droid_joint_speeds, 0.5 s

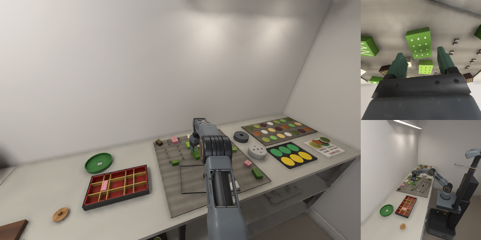R joints 17 52 62 0 66 -25, 626 -176 78, 1 0 -100, -14 99 0, 69. Torso joints 490. Base. Head -18 31. Camera 25 138 691, 81 -27 -51, -31 -95 0

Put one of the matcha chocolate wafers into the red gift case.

[0.00, 0.06, 0.05, 0.00, -0.10, 0.00, 0.27, 0.000, 0.000, 0.000, 0.000, 0.00, 0.00]
